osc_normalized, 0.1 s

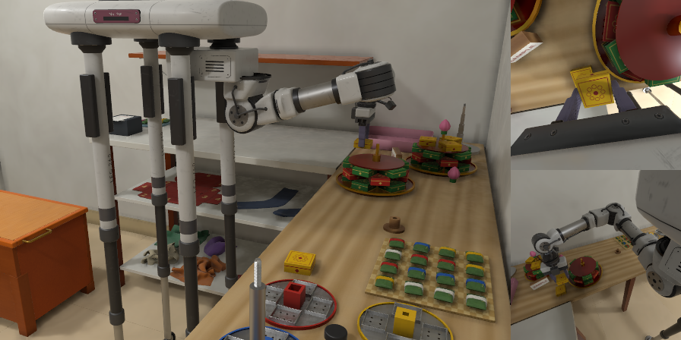R 544 334 106, 0 1 -100, -10 -100 -1, 53. Base. Camera 654 -1218 479, -29 91 -30, 95 31 1

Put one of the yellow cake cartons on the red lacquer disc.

[0.008, -0.120, 0.055, -0.009, -0.008, 0.000, 0.06, 0.000, 0.000, 0.000]
